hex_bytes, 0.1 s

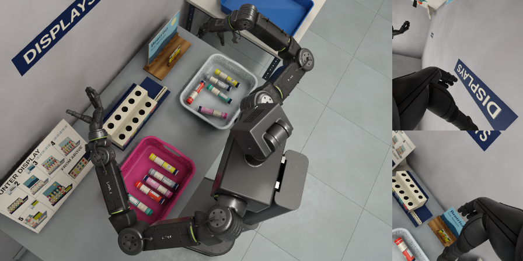R 227 1163 845, 0 100 0, -95 0 31, 81, tips 13 -10 103, 18 89 104, 3 90 105, -11 90 102, -24 88 86. L -242 1101 509, -76 -42 49, -51 -7 -86, 81, tips 13 10 103, 18 -89 104, 3 -90 105, -11 -90 102, -24 -88 86. Base. Camera 1641, 13 93 36, 99 -14 0

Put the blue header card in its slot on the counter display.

800800800800800800000800800800800800800800800800800800800800800800954A9B80F64EA0664F000800800800800800800800800800800800800800800800800800800
